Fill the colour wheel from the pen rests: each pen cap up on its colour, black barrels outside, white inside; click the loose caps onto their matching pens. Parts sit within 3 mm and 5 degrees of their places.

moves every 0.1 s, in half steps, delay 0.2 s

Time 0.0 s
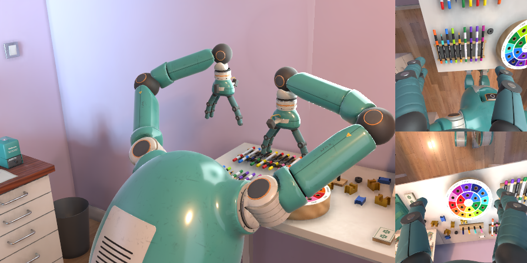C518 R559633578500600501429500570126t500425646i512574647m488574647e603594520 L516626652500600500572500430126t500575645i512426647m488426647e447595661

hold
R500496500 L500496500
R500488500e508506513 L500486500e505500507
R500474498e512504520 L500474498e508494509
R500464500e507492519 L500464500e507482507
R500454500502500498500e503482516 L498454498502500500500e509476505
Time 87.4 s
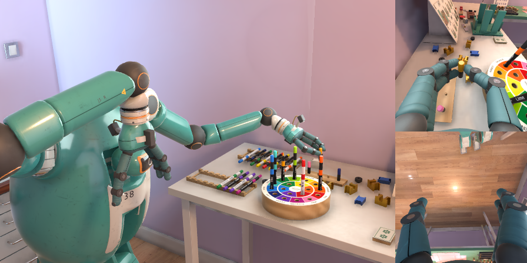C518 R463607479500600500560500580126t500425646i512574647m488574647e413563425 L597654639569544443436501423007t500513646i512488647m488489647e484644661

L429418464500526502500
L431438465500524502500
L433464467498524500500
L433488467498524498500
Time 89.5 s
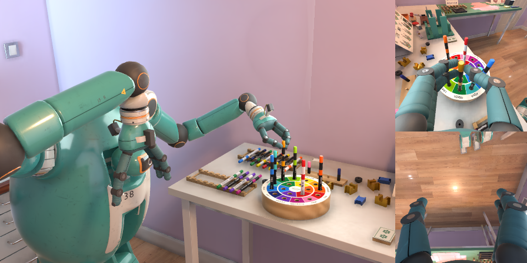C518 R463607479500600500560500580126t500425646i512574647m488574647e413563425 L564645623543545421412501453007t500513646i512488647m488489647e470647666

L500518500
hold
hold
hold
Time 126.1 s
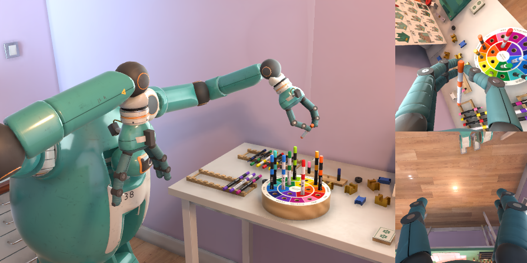C518 R463607479500600500560500580126t500425646i512574647m488574647e413563425 L588623620558573465420544460007t500512646i512488647m488487647e493611672

L486430454435482487500
L481444459435486489500
L477466461437490489500
L479498471448494491500
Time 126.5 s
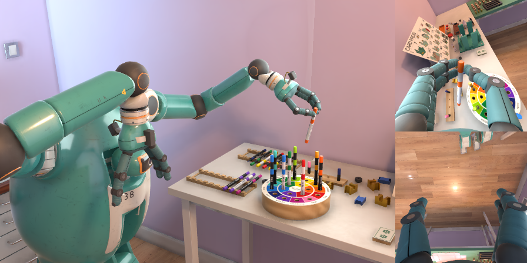C518 R463607479500600500560500580126t500425646i512574647m488574647e413563425 L586607608572545447433526431007t500512646i512488647m488487647e490626669

L482524481462496494500
L490560488477498498500
L495596495489500498500
L498610498496502499500
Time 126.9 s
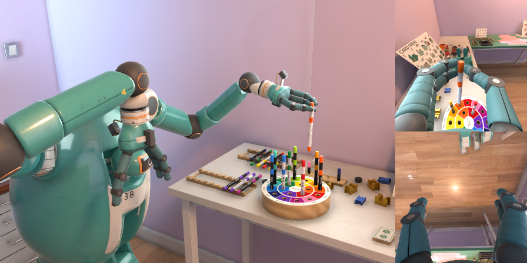C518 R463607479500600500560500580126t500425646i512574647m488574647e414563425 L582608603577521439437503422007t500512646i512488647m488487647e483643663

L498598498496500501500
L498574498498500500500
L500552498
L500530498500500500500
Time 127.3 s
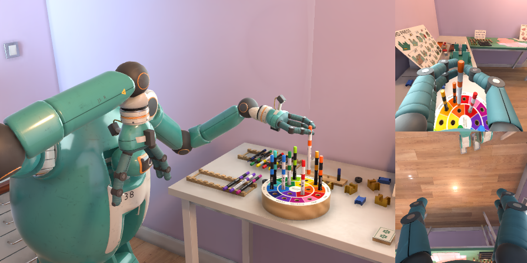C518 R463607479500600500560500580126t500425646i512574647m488574647e414563425 L581629602577518438437500422007t500512646i512488647m488487647e473654659

L500512500
hold
hold
L500508500
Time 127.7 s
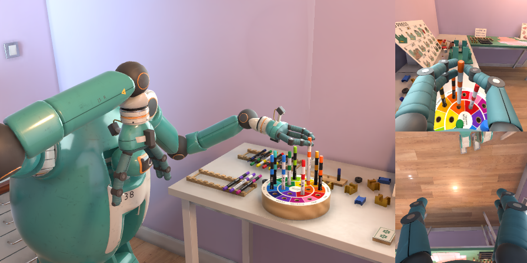C518 R463607479500600500560500580126t500425646i512574647m488574647e414563425 L581634602577517438437500422007t500512646i512488647m488487647e472655658

L500518498
L500520498
L500518500
L500518500
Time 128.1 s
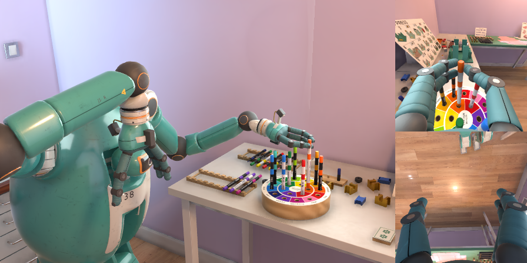C518 R463607479500600500560500580126t500425646i512574647m488574647e414563425 L581637602577518438437500422007t500512646i512488647m488487647e471656657

L500516498502500502500
L500512498510500512500
L500508498519500525500
L502508500524500530500
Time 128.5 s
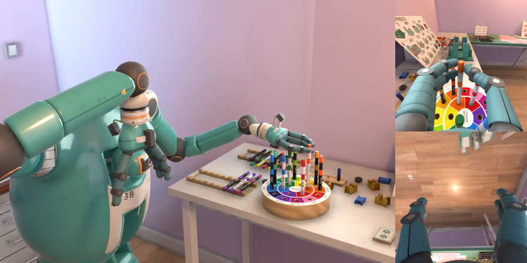C518 R463607479500600500560500580126t500425646i512574647m488574647e414563425 L581641602576522439437500422007t500512646i512488647m488487647e471656658

L502514500526500530500
L502520500526500532500
L504522497526500532500t500494498m500507497
L504524497524500530500
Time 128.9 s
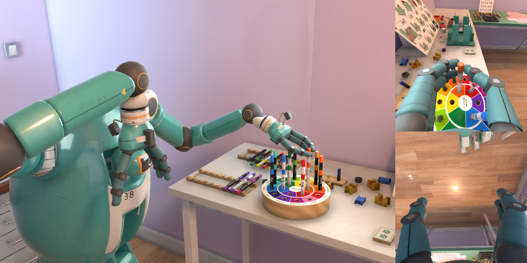C518 R463607479500600500560500580126t500425646i512574647m488574647e414563425 L581644602568549445437500422006t500511645i512490646m488487647e480646663

L504524497523500528500
L502514500516500520500
L500504500
hold
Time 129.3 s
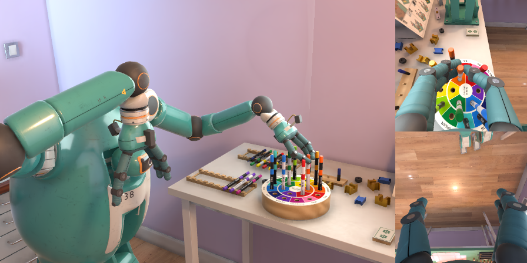C518 R463607479500600500560500580126t500425646i512574647m488574647e414563425 L582649601556569455437501422004t500511645i512493645m488487646e490637663

hold
hold
hold
hold
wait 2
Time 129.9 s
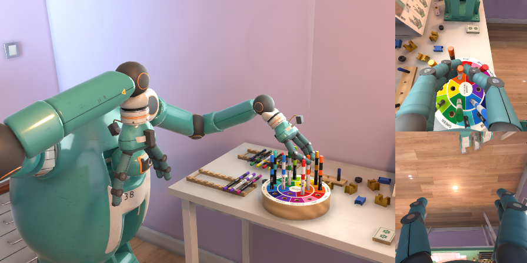C518 R463607479500600500560500580126t500425646i512574647m488574647e414563425 L582649601556570455437500422003t500511645i512493645m488487646e490637663

hold
hold
hold
hold
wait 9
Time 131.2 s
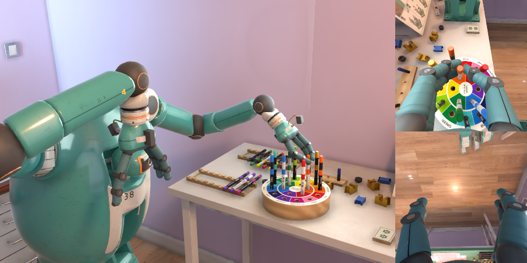C518 R463607479500600500560500580126t500425646i512574647m488574647e414563425 L582649601556570455437500422003t500510645i512493645m488488646e490637663

hold
hold
hold
hold
hold
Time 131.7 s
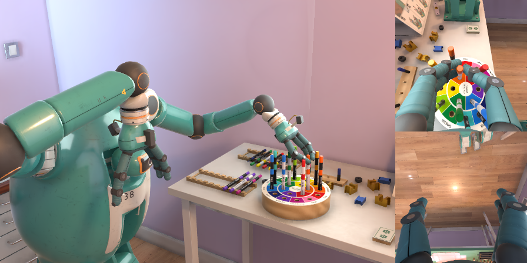C518 R463607479500600500560500580126t500425646i512574647m488574647e414563425 L582649601556570455437500422003t500510645i512493645m488488646e490637663

Lt500498500m500504499
L500498500t500499500m500501500
L500494500t500501500i500499500m500499500
L500490500t500502499i500497500m500498499
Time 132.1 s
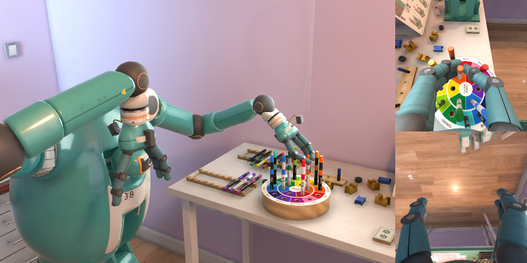C518 R463607479500600500560500580126t500425646i512574647m488574647e414563425 L582649601556570455437500422004t500511646i512493645m488487647e490637663

L500478500t500503499i500495500m500497499
L500466500t500503500m500497500
L498456502t500504500i500496500
L497454509502502500500i500496501m500500501
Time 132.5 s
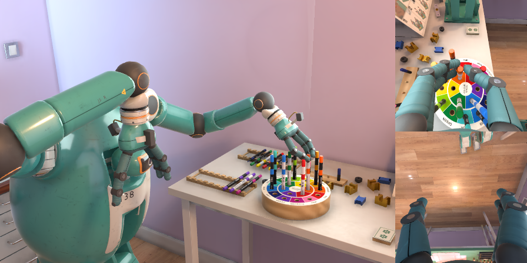C518 R463607479500600500560500580126t500425646i512574647m488574647e414563425 L582645601556570455437500422010t500514645i512489645m488484646e491635663

L493464519508506497500
L488480537511510494500t500501500i500497501m500501500
L476494571522520488500
L466500604534528484500
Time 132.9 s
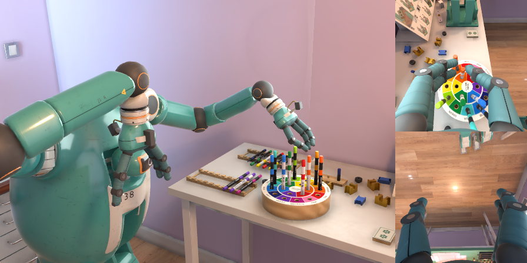C518 R463607479500600500560500580126t500425646i512574647m488574647e414563425 L580637606556570456434506425015t500517645i512485646m488484647e491630666

L460504619538534483500
L462512618538534485500
L463528614538534485500
L465544610536532486500
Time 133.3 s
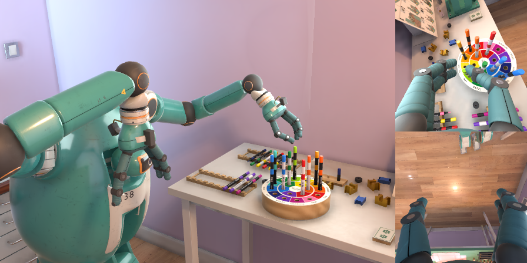C518 R463607479500600500560500580126t500425646i512574647m488574647e413563425 L572638630555574462421531447016t500517645i512484646m488484647e477627676

L465554610536532487500
L465554610537534489500
L464554608535534490500
L466556608535534490500
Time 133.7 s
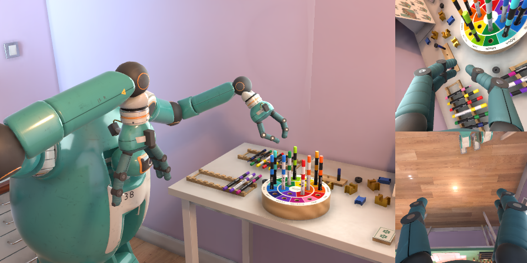C518 R463607479500600500560500580126t500425646i512574647m488574647e413563425 L565649654554578469416550479016t500517645i512484646m488484647e463628681

L466556608535534490500
L464554608535534492500
L464554608535534492500
L466556606535534494500
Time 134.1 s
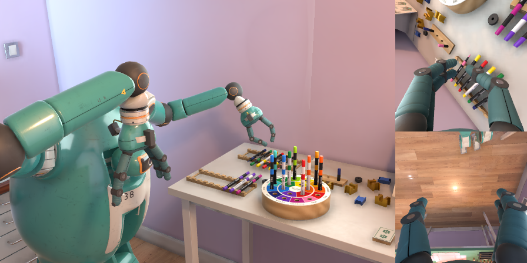C518 R463607479500600500560500580126t500425646i512574647m488574647e413563425 L557661678553581475419557513016t500517645i512484646m488484647e454629682

L467554601533534494500
L471550590530532495500
L479542563520520497500
L491532530510510498500
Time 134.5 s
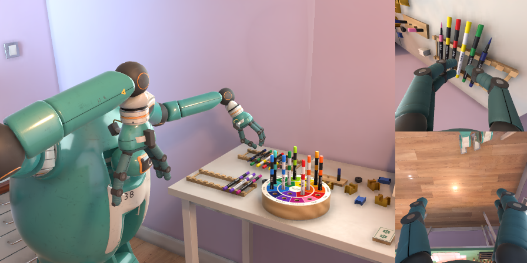C518 R463607479500600500560500580126t500425646i512574647m488574647e413563425 L550672700551584481429554546016t500517645i512484646m488484647e451629682

L498526511506504499500
L498524502
L498516500
hold
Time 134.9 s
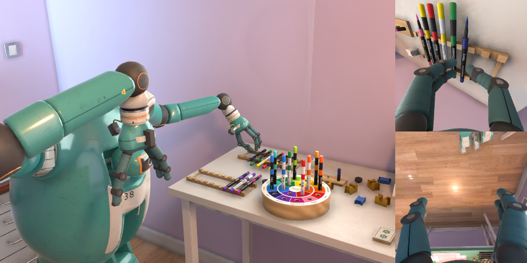C518 R463607479500600500560500580126t500425646i512574647m488574647e413563425 L549679704551584483432552552016t500517645i512484646m488484647e452631682

hold
hold
L506508497
L509516496
L511520496
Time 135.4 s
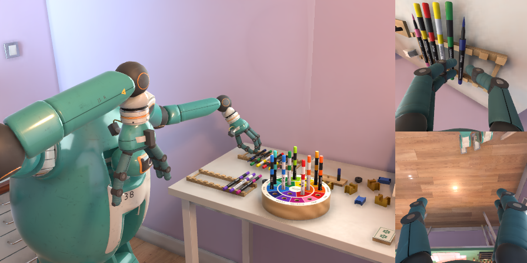C518 R463607479500600500560500580126t500425646i512574647m488574647e414563425 L549680704551584483432552552016t500517645i512484646m488484647e452631681

L511518496
L508514497
L506510497
hold
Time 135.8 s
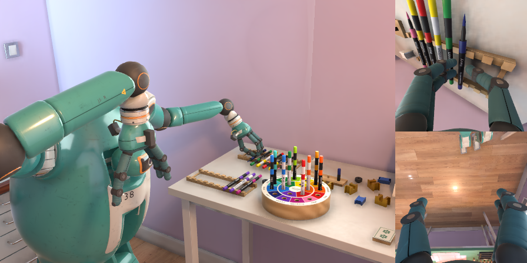C518 R463607479500600500560500580126t500425646i512574647m488574647e414563425 L551684703551584483432552552016t500517645i512484646m488484647e454633680

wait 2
Lt500496500i500504500m500505500
hold
Lt500496500i500504500m500505500
Lt500501500i500505500m500501500
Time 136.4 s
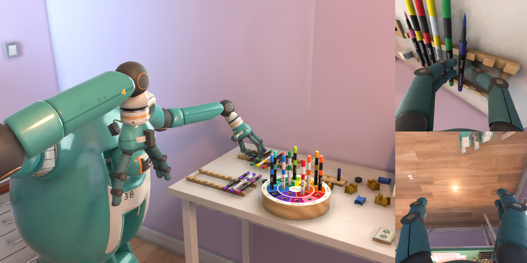C518 R463607479500600500560500580126t500425646i512574647m488574647e414563425 L552684703551584483432552552012t500515645i512486646m488486647e455633680

Lt500498499i500501499m500502499
Lt500494498i500503499m500504498
Lt500493497i500503498m500505498
hold
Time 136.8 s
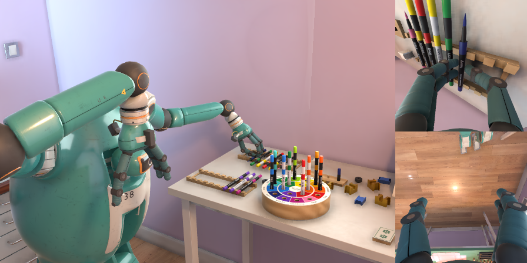C518 R463607479500600500560500580126t500425646i512574647m488574647e414563425 L552684703551584483432552552009t500514645i512488646m488488647e455633680

L500492500t500494498i500504499
L500476500
L502460498498500500500
L501450494496500501500
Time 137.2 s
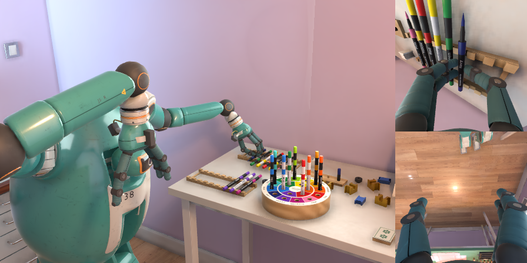C518 R463607479500600500560500580126t500425646i512574647m488574647e414563425 L551682703551584483432552552008t500513645i512488647m488488646e454632680

L504448477486494500500
L507452450471488499500
L513452423455482500500
L517450402443476502500
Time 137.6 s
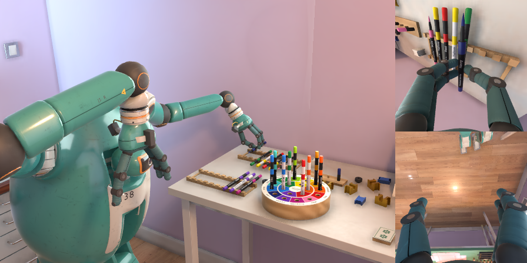C518 R463607479500600500560500580126t500425646i512574647m488574647e414563425 L552672697552582476430557542008t500513645i512488647m488488646e454630682

L519448391436476505500
L519448389433478510500
L519448389433480512500
L519448389434484516500
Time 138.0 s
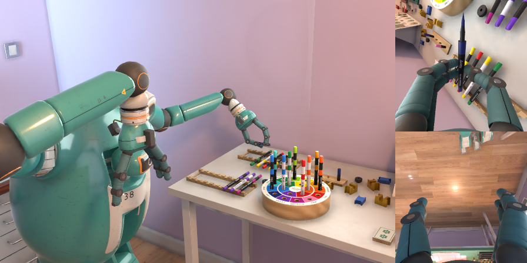C518 R463607479500600500560500580126t500425646i512574647m488574647e414563425 L556660674555568452423564501008t500513645i512488647m488488646e455635679

L519448389432486520500
L521446389433490522500
L521448387433492524500i500505498e526528475
L521448387434496528500
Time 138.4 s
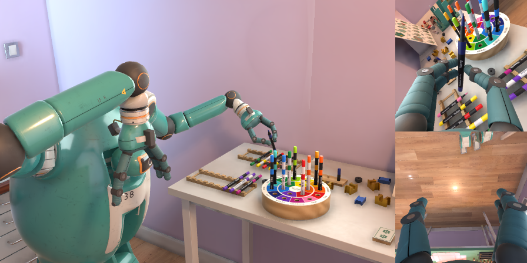C518 R463607479500600500560500580126t500425646i512574647m488574647e414563425 L560648649554546429417543465008t500513645i512488647m488488646e459642674

L517458400442500527500
L514474420455502522500
L511496445468502516500
L505520469481502509500
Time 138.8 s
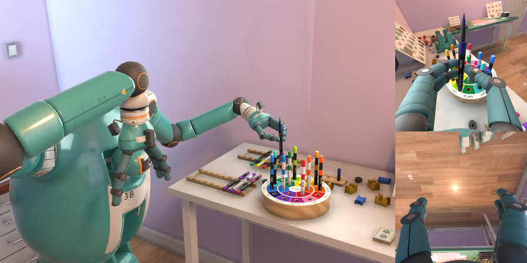C518 R463607479500600500560500580126t500425646i512574647m488574647e414563425 L564639629549525416413512452008t500513645i512488646m488488646e464647669

L502544486491500504500
L501568496
L500570500
L500554500
